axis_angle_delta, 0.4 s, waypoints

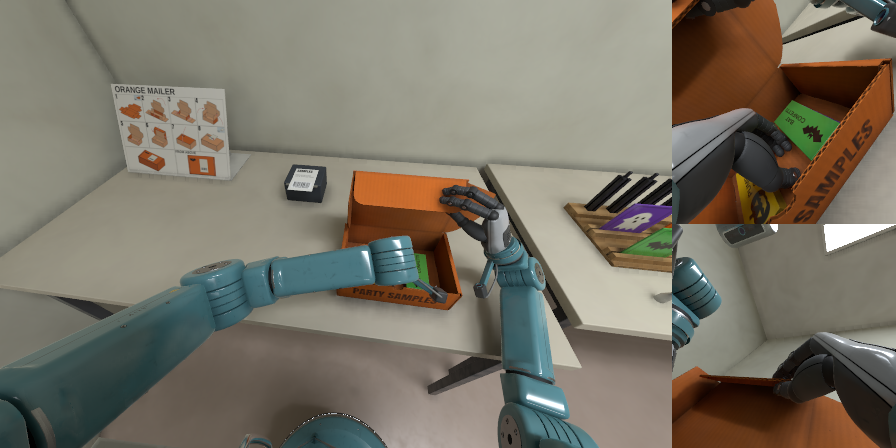R 532 -182 206, 55 83 8, -15 0 99, 2, tips 11 41 124, 21 54 125, 5 62 129. L 475 -110 17, 0 -1 -100, -96 30 0, 28, tips 14 -26 124, 21 -67 125, 4 -69 125. Base. Head 5 47. Camera 179 7 501, 68 6 -73, 9 -100 0

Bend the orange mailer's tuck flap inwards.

right position: -1.5 -0.4 2.5; rotation: 0.00 1.00 0.04 15.9; gripper: 0.9; thumb: 0.2 -0.6 0.0; index: 0.0 0.4 -0.1; middle: 0.0 0.3 -0.2
left position: 0.1 0.2 -1.1; rotation: 0.84 -0.25 0.48 0.5; gripper: 3.0; thumb: 0.1 0.1 0.1; index: 0.0 -0.2 0.0; middle: 0.0 0.0 0.0
